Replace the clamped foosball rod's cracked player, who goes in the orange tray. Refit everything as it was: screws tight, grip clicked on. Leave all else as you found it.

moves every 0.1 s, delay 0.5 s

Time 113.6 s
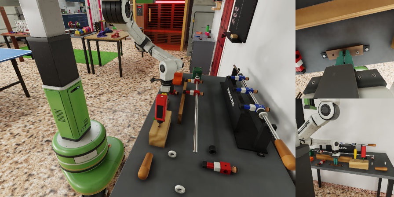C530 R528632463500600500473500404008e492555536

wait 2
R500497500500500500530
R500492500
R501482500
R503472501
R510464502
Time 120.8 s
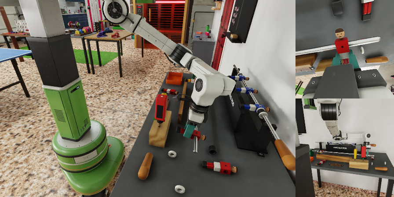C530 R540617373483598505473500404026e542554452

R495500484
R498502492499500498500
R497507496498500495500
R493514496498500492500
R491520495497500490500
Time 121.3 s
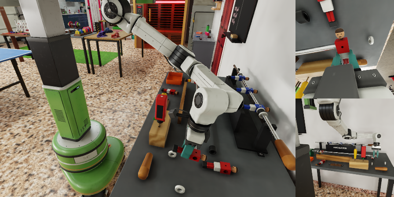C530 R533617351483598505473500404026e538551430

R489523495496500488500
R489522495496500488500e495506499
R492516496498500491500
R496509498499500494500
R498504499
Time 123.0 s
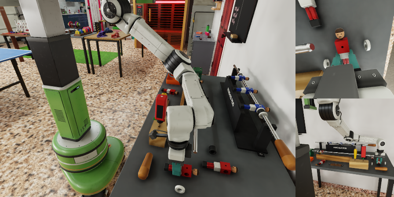C530 R527632346507600498473500404026e533556427

hold
hold
hold
hold
hold
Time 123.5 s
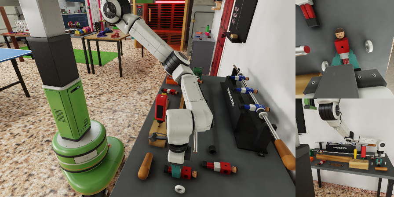C530 R527634346507600498473500404029e533557427

R500494500
R500488500
R500477502
R501467504e512487506
R504457510e517483511
R507453517500500500477e519483518
R510456528e519486528
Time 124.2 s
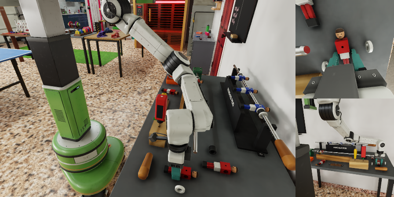C530 R527633346507600498473500404043e533556428

R513463537e518489536
R516475544501500501500e515493543
R517485549e511497548
R519493551501500501500e507500552
R519498552e503501553
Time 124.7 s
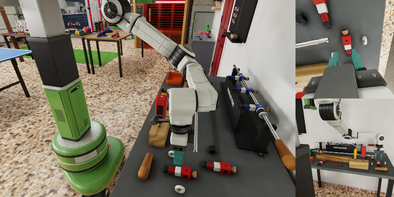C530 R529615350508600498473500404043e540550433

R519501552501500501500e499501554
R519502553e496499554
R519502552501500501500e493499553
R519502552e491497551
R519502552500500501500e488495550
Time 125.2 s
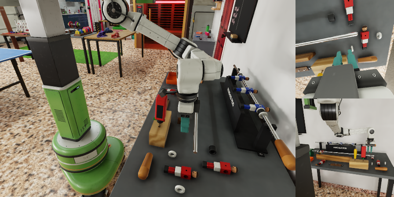C530 R537603373507600498473500404020e547547456

R518501552500500501500e485494549
R519501552501500501500e483493546
R519501552e482492544
R519502552e480491542
R519502552500500501500e478491539
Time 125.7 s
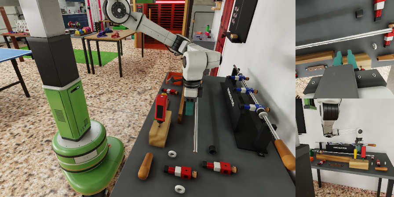C530 R548604401505600498473500404020e544547485

R519501552e477491536
R518502552501500501500e478491532
R519501552e478490530
R519501552e479490526
R518502552500500501500e479492523
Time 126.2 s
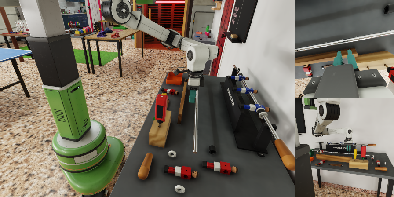C530 R558605429504600499472500404020e535543510

R519502552e481492520
R519501552e483492517
R519501552501499501500e485493514
R519501552e487493512
R519502552e489494510
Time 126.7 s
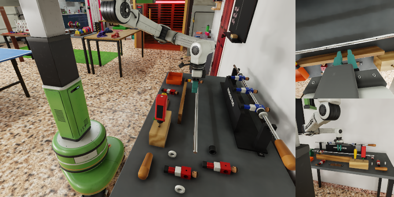C530 R568606457503600499472500404020e523538527

R518501552e491495508
R518501550e495495505
R516501544500500501500
R513501537
R509501526
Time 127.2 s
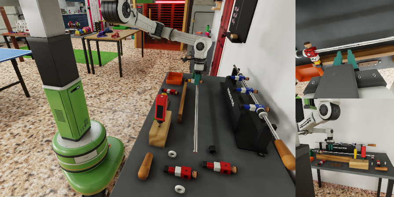C530 R578607484501600500473500404020e514534536

R505500516
R502500507
R501500502
hold
hold
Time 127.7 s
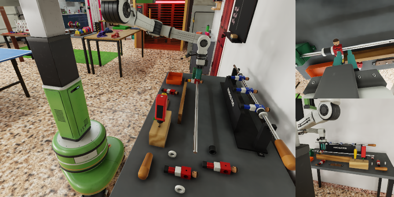C530 R587608509499600499473499404020e512532538

R500502499
R500505499
R500508499
R500510500
R499509500
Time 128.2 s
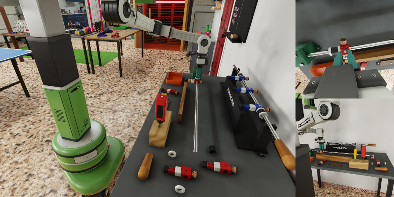C530 R589608513500600499473499404020e512532538

R499506500
R500503500
hold
hold
R500500500501500500487
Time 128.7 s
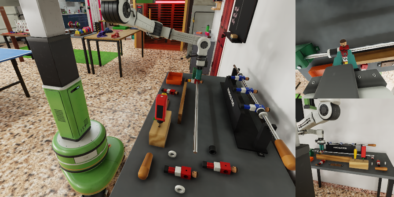C530 R589612513500600500473499404020e512534537

hold
hold
hold
hold
hold
hold
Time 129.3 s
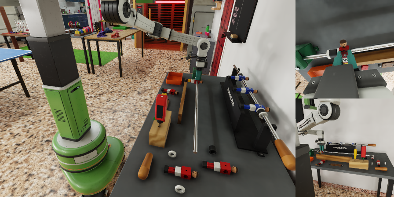C530 R589613513500600500473500404020e512535537

R500500499500500500497
hold
hold
R500500500
hold
hold
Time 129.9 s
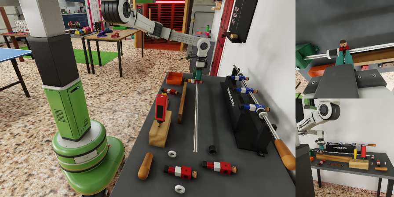C530 R589613513500600500473500404008e512535537

R500495500
R500489500
R500483500e499489505
R499480500e498487506
R496480498e497488506
R492483494
R484493488
R475504482
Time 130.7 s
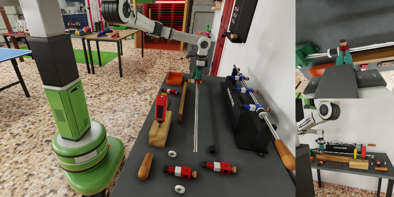C530 R589610513500600500473500404008e512534537

R466511476
R460513472e479511507
R457515470e479509507
R457515470
R457515470
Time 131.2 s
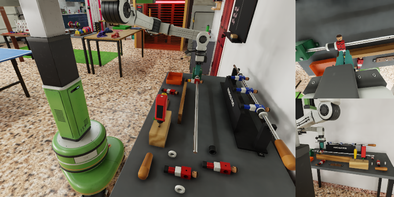C530 R582603508500600501473500404008e508530541

R457515469
R457515469
R457515470
R457515470
R459515471e490515496
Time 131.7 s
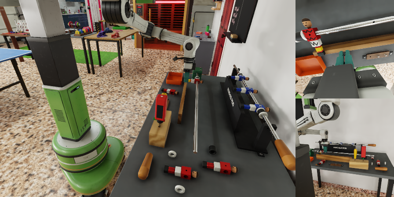C530 R560611493500600501473501404008e497536544

R467518476e492514496
R476521483
R487519491
R495514497
R499507500
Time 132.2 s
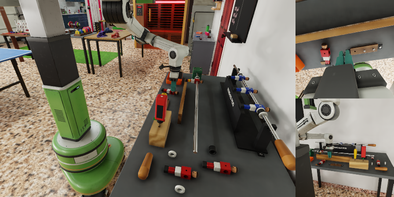C530 R537619477500600501473500404008e489545543

hold
hold
R500502500
R500505500
R500507500
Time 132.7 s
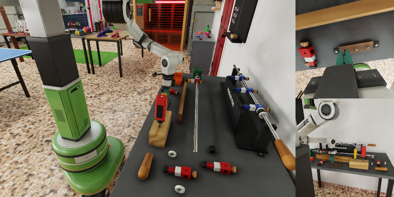C530 R530628472500600500473500404008e487550541

R500506500
R500506500
R500506500
hold
hold
hold
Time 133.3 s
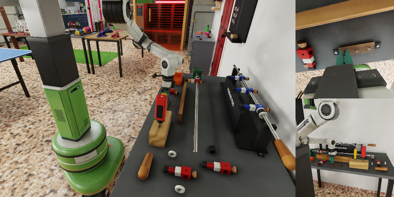C530 R531630473500600500473500404008e487551540

R500500500500501500512
hold
hold
hold
hold
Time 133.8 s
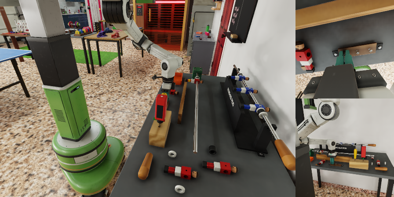C530 R531632473500600500473500404008e487552540

hold
R500496500500500500530
R500492500
R505485504
R512479510
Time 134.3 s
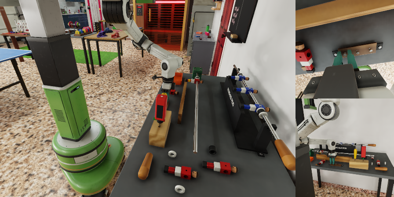C530 R531632473500600500472500404020e487552540

R522477519
R532479528
R538481533
R539482534
R539482535
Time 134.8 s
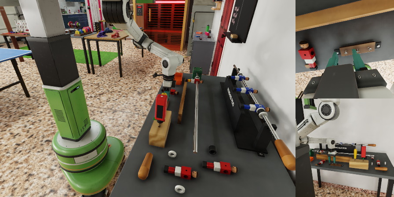C530 R532627474500600500472500404050e488550540

R540482535
R540482535e513483502
R539483534e515483501
R538483534e514485500
R537483532e517488497
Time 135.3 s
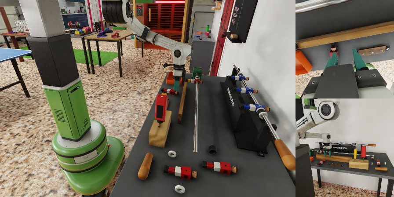C530 R550617489499600500472500404050e491541544

R532489528e515492496
R524499521e512497495
R515507514
R507511506
R502509502
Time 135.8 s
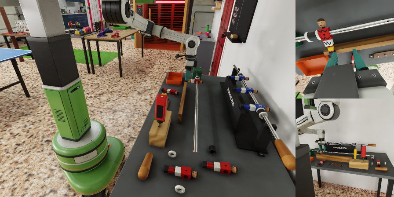C530 R573607509499600500472500404050e501531544

R500504500
R500501500
hold
hold
R499504500
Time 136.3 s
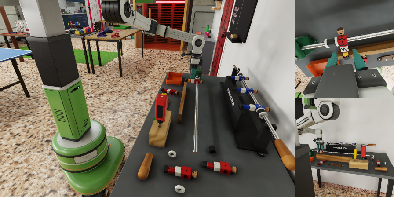C530 R580609516499600500472500404050e505531542

R499509500
R499515500
R500518500
R500516500
R500511499
R500505499
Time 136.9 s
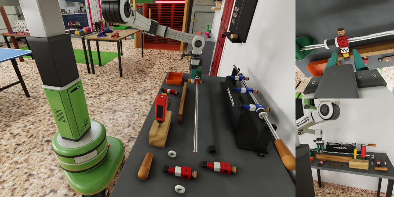C530 R581610516500600500472500404050e505532542

R500502500
hold
R500500500500500499470
hold
hold
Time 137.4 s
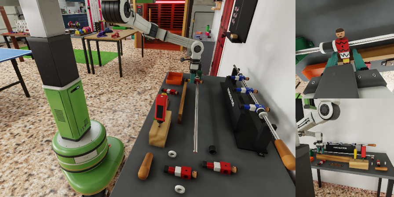C530 R580618516499600500472500404050e505537540

hold
hold
hold
hold
hold
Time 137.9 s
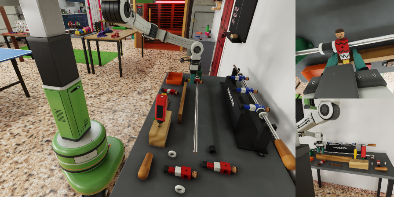C530 R580619516500600500472500404050e505537540

hold
R499499500500500500493
R499499500500500500504
hold
hold
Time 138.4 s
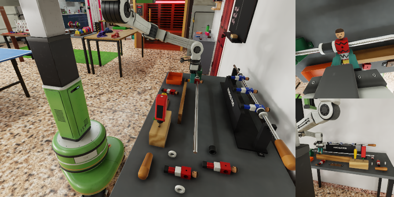C530 R580619516500600500472500404026e505537540

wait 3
R499500495
R497499489
R494499480500500501500e504498499
R492499472e506498498
R489499461500500502500e509501495
R487499453500500502500e511504492
R485499448500500503500e514505490
R485499446501500503500
R485499446
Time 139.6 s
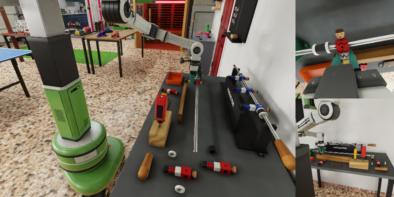C530 R579618510500600500472500404026e505537540

R485498447500500502500
R485498447500500503500e521507480
R485499446500500503500e524506477
R485499446501500502500
R485499447501500502500
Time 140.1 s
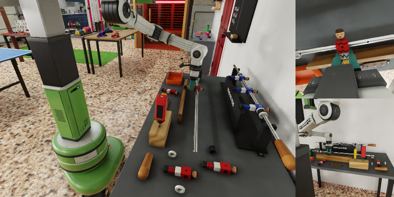C530 R571618484496600502472500404026e512539535

R485499447500500502500
R485499447500500502500e522509466
R485498447500500502500e523507463
R485499447500500503500e522508460
R485499447e519509458
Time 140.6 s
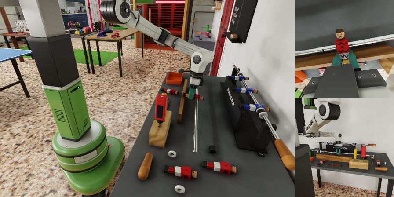C530 R562618452491600503473500404026e526545520

R485498446500500502500e518508455
R485499447501500502500e516506453
R485499447500500502500e513506452
R485499447500500502500e510505452
R485499447e509503451
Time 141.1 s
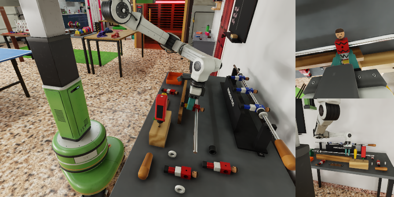C530 R555617427487599504473500404026e535548505

R485499446e506501450
R485500446e503500450
R485500447e501499449
R485499447e498498449
R485499447e495496448
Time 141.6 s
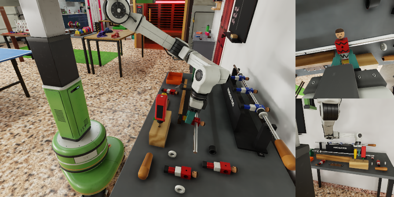C530 R546617396483598505473500404026e544552474

R486500449e492495449
R487500454e491494455
R489499462
R492499473
R495498484
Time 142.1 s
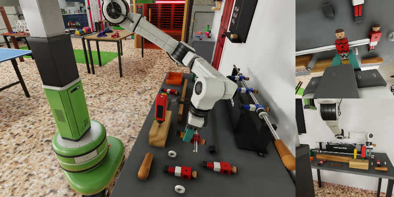C530 R539617370483598505473500404026e544551452

R499494493
R501489499
R502479506
R503472514500502499500
R506475528500504499500e514493529
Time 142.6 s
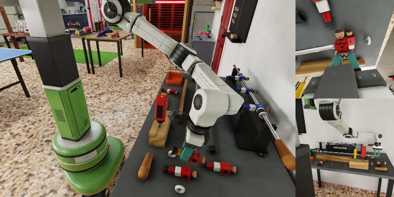C530 R533617350483598505473500404026e540548430

R507484537500504499500e514497537
R505493528500503500500e508500527
Re503499510
R500500501
hold
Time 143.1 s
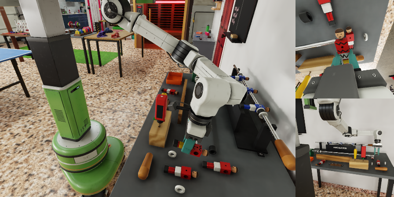C530 R534607353484599504471500404026e542546432

hold
hold
R504500522499502499500
R509500544499505499500
R511500555498506499500
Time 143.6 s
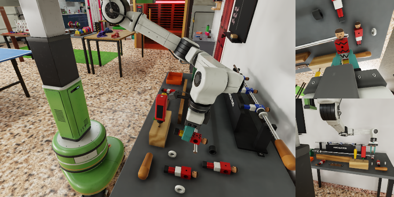C530 R536605362485599505467500405026e546545442

R510501554499507499500e502502554
R510501555500507499500e500498554
R511501554500507499500e496498553
R510501554499506499500e492498553
R510501554499506499500e490496553
R511500554499506498500e487494552
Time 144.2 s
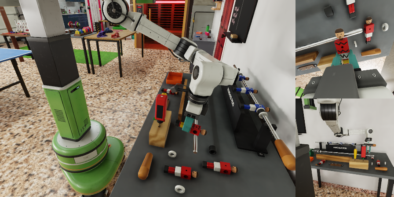C530 R539605377486599503462498407026e547547458

R511500554499507498500e484492551
R510501554499507499500e481491549
R510501554499506499500e478490548
R509501554499506499500
R508501554500506499500
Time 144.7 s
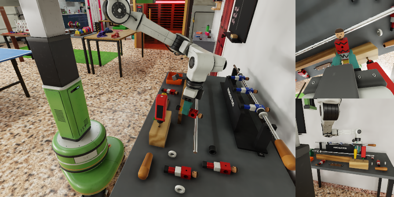C530 R545606406489599503451497413026e544546486

R507500554500506498500
R506500554499507498500e469485540
R506501554499507499500e467485538
R505501554499506499500e466486534
R504501555499506499500e464487531
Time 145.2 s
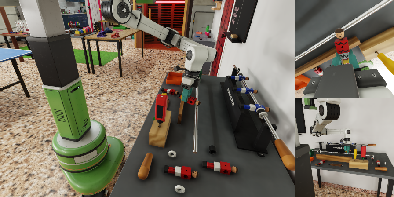C530 R550606435492600501441497419026e533542513

R503501555499506498500e463487528
R503500554499506498500e463487525
R501500554499506499500e464488521
R500500555499507499500e465488518
R501501555499507498500e465490516
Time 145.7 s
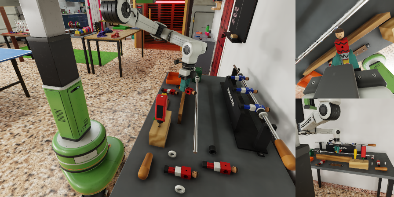C530 R554607463495600500432497427026e516535534

R501501554499506498500e468491513
R500501554499506499500e471493510
R500501554499506499500e474494508
R500501555499507498500e477495506
R500500555499507498500
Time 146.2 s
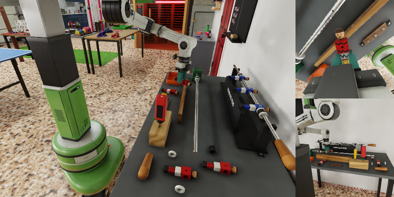C530 R555607496498600498423497437026e493527548

R500500554499506498500
R500501554499506498500
R500502554499507498500
R500506551499506499500e498502500
R500513546500505499500
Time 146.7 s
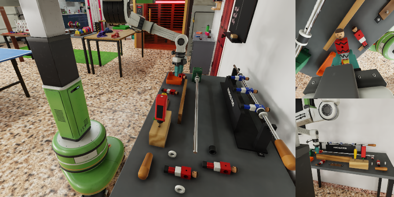C530 R555608522500600496416498445026e481525552

R500521533500504499500
R500527519500503499500
R501524508
R500516503
R500507500
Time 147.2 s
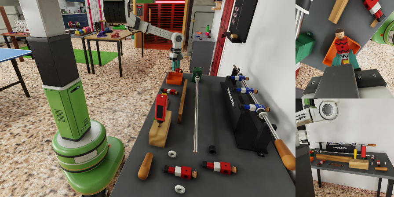C530 R555610550502600493411499455026e475526553

R500502499
hold
hold
R499503497
R499507494
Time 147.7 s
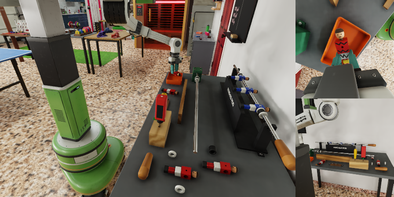C530 R556621561503600493409500459026e478533550

R498514493
R498519494e503508497
R499520497
R500518499
R500514500
R500508500500500500516
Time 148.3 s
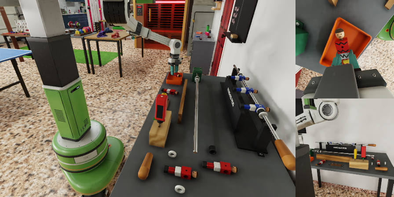C530 R555623559503600493409500459026e478534550

R500504500
hold
hold
hold
hold
